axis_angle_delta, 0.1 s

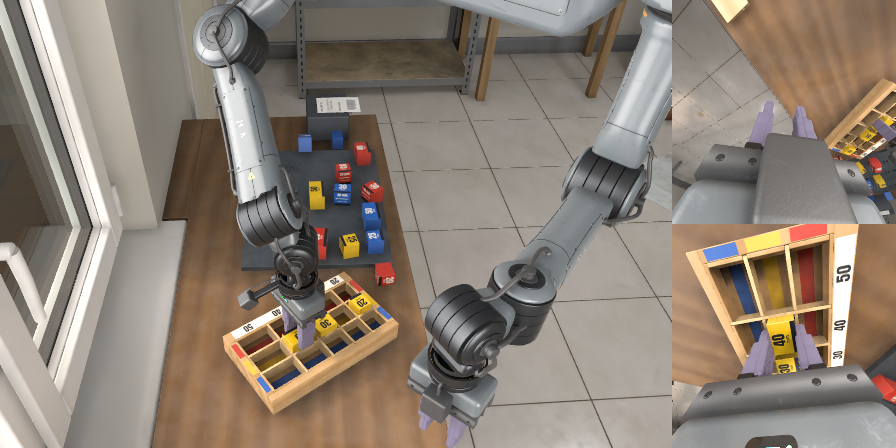R 380 -113 59, 0 0 -100, -24 -97 0, 33. L 460 213 204, 0 0 -100, 0 -100 0, 30. Base. Camera 895 374 946, -59 -46 -66, -63 78 1

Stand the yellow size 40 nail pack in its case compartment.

right position: -0.1 0.0 -0.2; rotation: 0.34 -0.72 0.60 0.1; gripper: 3.1
left position: 0.0 0.0 0.0
base: 0.0 0.0 0.0
